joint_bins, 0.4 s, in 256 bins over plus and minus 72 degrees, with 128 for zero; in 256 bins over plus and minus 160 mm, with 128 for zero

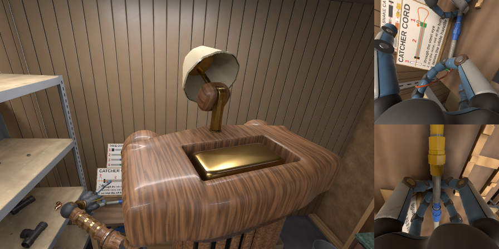R joints -25 58 -73 33 59 -71 -71, 648 268 24, -1 0 -100, -63 77 1, 30, tips 0 -24 179, 25 0 178, 0 25 178, -24 0 178. L joints 79 6 -32 97 60 -86 -3, 608 504 145, 73 -43 -53, -63 -72 -29, 0, tips 0 7 163, 121 0 174, 0 -8 162, -121 0 174. Torso joints 564. Base. Camera -453 298 1127, 86 -33 -39, -33 -94 5

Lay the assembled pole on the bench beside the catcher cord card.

127 128 128 126 128 129 127 19 128 128 128 128 128 128 128 128 128 128 128 128 128 128 128 128 128 128 128 0 128 128 128 128 128 128 128 128 128 128 128 128 128 128 128 128
